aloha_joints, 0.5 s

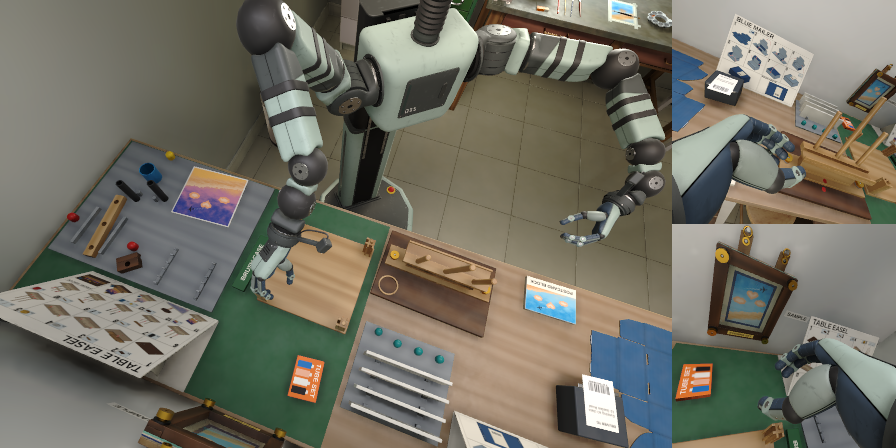R joints 170 34 -15 118 40 10 36, 453 -504 287, 38 3 -92, 23 -97 6, 36, tips 13 15 104, 20 64 105, 5 64 105, -8 34 55. L joints 102 56 63 77 15 -52 -19, 556 204 250, -39 -85 -37, -92 30 26, 20, tips 12 -23 105, 18 -55 105, 3 -55 105, -10 -56 102. Torso joints 763. Base. Camera 640 -471 962, -38 18 -91, 36 93 3
[1.773, 0.976, 1.101, 1.338, 0.265, -0.906, -0.339, 0.24, 0.012, -0.023, 0.105, 0.018, -0.055, 0.105, 0.003, -0.055, 0.105, -0.010, -0.056, 0.102, 2.963, 0.592, -0.253, 2.055, 0.704, 0.176, 0.635, 0.45, 0.013, 0.015, 0.104, 0.020, 0.064, 0.105, 0.005, 0.064, 0.105, -0.008, 0.034, 0.055, 0.763, 0.000, 0.000, 0.000]

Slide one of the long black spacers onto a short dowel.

[1.771, 0.975, 1.100, 1.338, 0.265, -0.905, -0.339, 0.24, 0.012, -0.023, 0.105, 0.018, -0.056, 0.105, 0.003, -0.055, 0.105, -0.010, -0.056, 0.102, 2.968, 0.374, -0.819, 2.207, 0.164, 0.341, 0.694, 0.45, 0.013, 0.016, 0.105, 0.020, 0.064, 0.105, 0.005, 0.064, 0.105, -0.008, 0.034, 0.056, 0.764, 0.000, 0.000, 0.000]
